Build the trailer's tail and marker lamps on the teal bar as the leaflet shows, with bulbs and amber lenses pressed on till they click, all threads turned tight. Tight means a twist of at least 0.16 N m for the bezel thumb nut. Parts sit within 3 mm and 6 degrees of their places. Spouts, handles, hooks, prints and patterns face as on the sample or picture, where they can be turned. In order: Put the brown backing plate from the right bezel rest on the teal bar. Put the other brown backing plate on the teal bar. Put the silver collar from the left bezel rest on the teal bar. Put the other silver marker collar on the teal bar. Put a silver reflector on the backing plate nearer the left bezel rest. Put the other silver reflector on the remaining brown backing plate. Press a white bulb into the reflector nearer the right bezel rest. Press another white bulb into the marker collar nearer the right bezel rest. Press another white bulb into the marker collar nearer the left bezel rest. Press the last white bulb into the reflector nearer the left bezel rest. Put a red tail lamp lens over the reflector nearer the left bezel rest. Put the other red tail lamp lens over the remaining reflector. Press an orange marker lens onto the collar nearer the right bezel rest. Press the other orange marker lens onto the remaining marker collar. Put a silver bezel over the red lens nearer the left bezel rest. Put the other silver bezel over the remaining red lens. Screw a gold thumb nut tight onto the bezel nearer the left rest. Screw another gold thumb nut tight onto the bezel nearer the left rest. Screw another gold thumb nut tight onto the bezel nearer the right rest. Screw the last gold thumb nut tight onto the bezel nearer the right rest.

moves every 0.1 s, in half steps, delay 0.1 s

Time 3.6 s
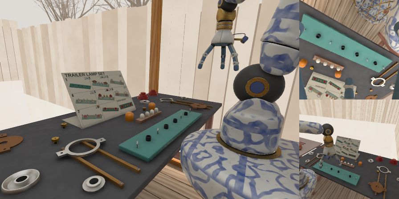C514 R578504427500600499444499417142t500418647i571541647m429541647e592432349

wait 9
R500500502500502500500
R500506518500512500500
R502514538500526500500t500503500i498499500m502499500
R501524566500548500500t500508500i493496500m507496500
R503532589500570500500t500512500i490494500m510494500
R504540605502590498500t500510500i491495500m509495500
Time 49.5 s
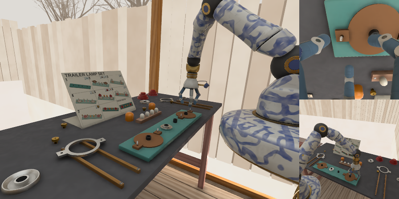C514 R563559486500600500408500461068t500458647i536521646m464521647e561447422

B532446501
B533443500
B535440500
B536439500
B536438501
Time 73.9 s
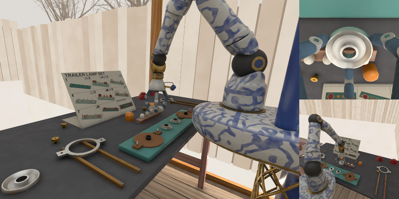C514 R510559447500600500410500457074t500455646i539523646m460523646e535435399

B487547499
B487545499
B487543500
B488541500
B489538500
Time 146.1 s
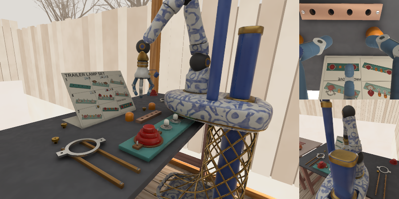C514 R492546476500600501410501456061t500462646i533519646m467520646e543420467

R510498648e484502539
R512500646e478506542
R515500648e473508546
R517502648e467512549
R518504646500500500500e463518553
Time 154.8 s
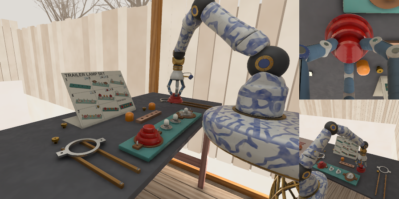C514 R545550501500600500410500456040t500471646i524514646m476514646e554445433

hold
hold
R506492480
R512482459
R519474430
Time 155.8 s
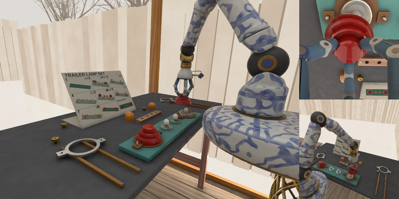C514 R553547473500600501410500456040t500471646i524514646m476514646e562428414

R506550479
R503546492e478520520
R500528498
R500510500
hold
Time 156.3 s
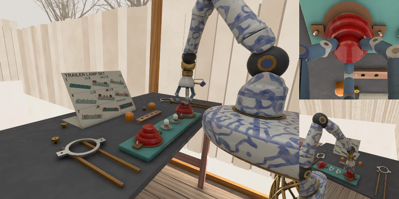C514 R554556470500600500410501456040t500471646i524514646m476514646e559431417

hold
R508500497
R517500494
R515500495502500500500
hold
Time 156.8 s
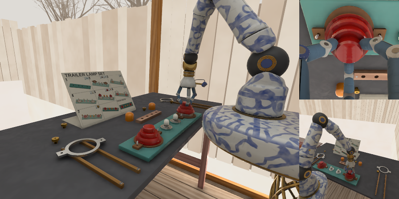C514 R556556469500600501410501456040t500471646i524514646m476514646e561431417

hold
R500498500
hold
R500500500
R500502500
R500506500
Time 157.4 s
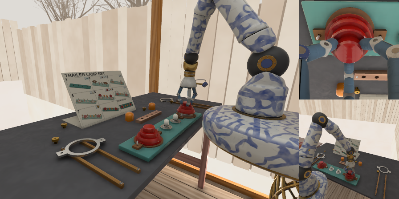C514 R556557469500600501410501456040t500471646i524514646m476514646e560431417

R502508500
R502510500
R500510500
R500510500
R500510500
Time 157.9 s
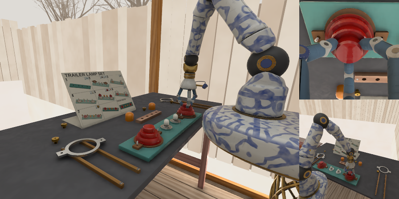C514 R556559469500600501410501456040t500471646i524514646m476514646e560432419

R500510500
R500508500
R500506500
R500502500
hold
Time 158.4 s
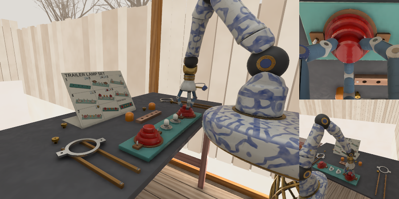C514 R556561469500600501410501456040t500471646i524514646m476514646e559433420

hold
Rt500507498i493494497m508495497
Rt500502499i497498499m503498499
Rt500499500i500501500m499500500
Rt500499500i501501500m499501500
Rt500499500i501501500m498501500
Rt500498500i502501500m498501500
Rt500495500i504502500m495503500
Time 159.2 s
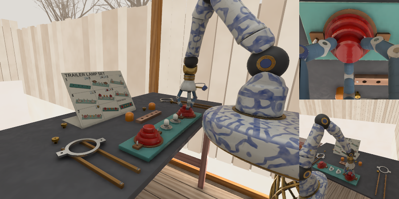C514 R556561469500600501410501456046t500469646i526515646m473515646e559433420

Ri504503500
Ri504502500
hold
hold
hold
R500478500t500496500i503502500m497502500
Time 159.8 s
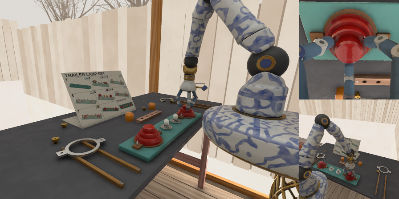C514 R556561469500600501410501456055t500464646i531517646m469518646e559433420

R498458502
R485452513498500500500
R465458531
R440468554
R420478573e458538522
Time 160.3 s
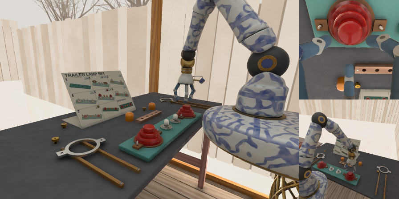C514 R549551475501600500410501456062t500460646i534519646m466519646e559432417

R407488583500500502500e448554535
R403498587
R403512589
R403524587
R407534583500500502500
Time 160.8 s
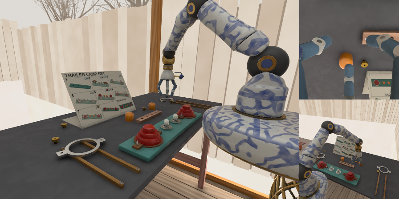C514 R524551498501600499410501456062t500460646i534519646m466519646e546450430

R416538574
R436532558
R458524540
R480512520
R493504507
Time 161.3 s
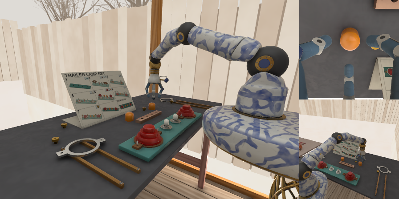C514 R510558511501600499410500456063t500460646i534519646m466519646e542471441

hold
hold
R496522500
R494546499
R494560499e488534501
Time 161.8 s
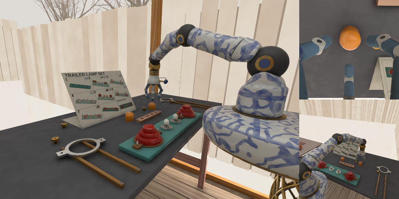C514 R509563511500600499410500456063t500460646i534519646m466519646e541473442

R496560500
R498548498
R500534500
R500516500
hold
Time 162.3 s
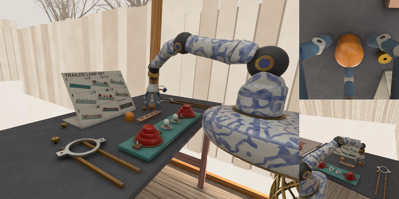C514 R508574511500600499410500456063t500460646i534519646m466519646e540480443

hold
Rt500502500i498499500m502499500
Rt500508500i493497500m507496500
Rt500511500i490495500m510494500
Rt500511500i490495500m510494500
Rt500501500i500499500m501500500
Rt500503499i496497499m505497498
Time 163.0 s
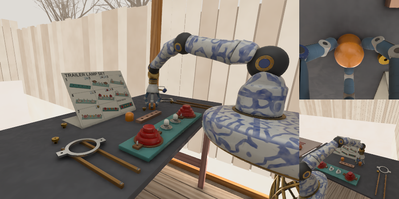C514 R508574511500600500410500456043t500471647i526515646m474515647e540480443

Rt500507497i491494496m511494495
Rt500511497i487493495m514492495
Rm512493495
Rt500509497
hold
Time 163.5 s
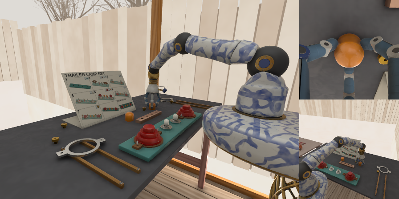C514 R508574511500600500410500456041t500472646i525514646m476514646e540480443

hold
R500478500
R502456496
R508440481
R516438459500500500500
R527440428
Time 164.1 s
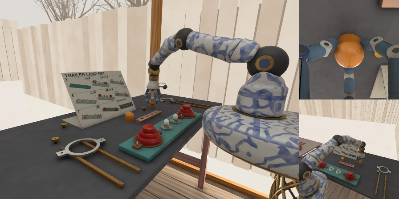C514 R509565508500600500410500456041t500472646i525514646m476514646e540468438

R540446401
R546452384500500498500e513390409
R548458376e521402408
R551468374e531412413
R553478373
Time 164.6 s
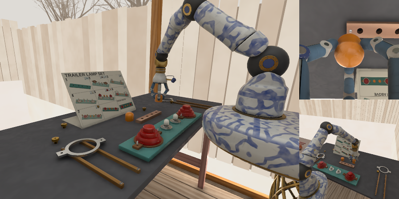C514 R520552481499600501410500456041t500472646i525514646m476514646e546440416

R551490372
R551500372498500496500
R550510376
R545516388
R532524421
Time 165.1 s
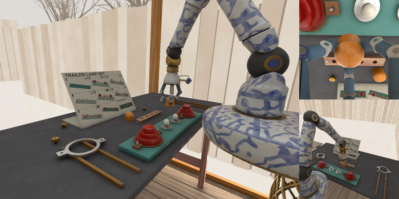C514 R533552448500600501410501456041t500472646i525514646m476514646e557426399

R518530456
R508522481
hold
hold
hold
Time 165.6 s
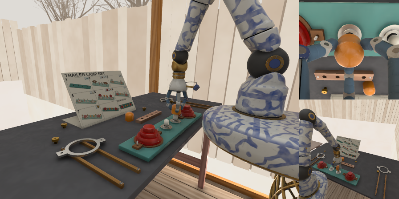C514 R536556439501600501410501456041t500472646i525514646m476514646e557426399

R500510502
R500520500e480514504
R498524500498500498500e477516506
R498522500e481514510
R500522502
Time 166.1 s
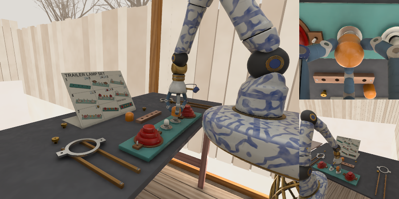C514 R536560439502600500410502456041t500472646i525514646m476514646e553429400

R500522500
hold
R500504500
hold
hold
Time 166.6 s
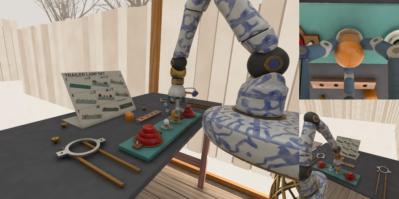C514 R536564440502600500410502456041t500472646i525514646m476514646e551431402

Rt500512495i485490494m515492494
R500500500t500520491i476485487m524486488
R500502500500500498500t500524489i472483483m529484484
R500506500i472483483
R500508500t500523489
R500510500
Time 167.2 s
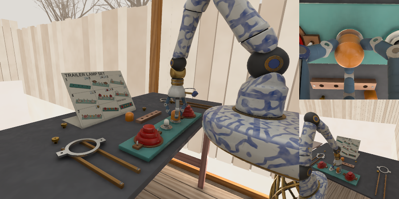C514 R536565439503600500410502456039t500473646i524514645m476514646e550432403

R500510500
R500510500
R500510500
R500512500
R500514500
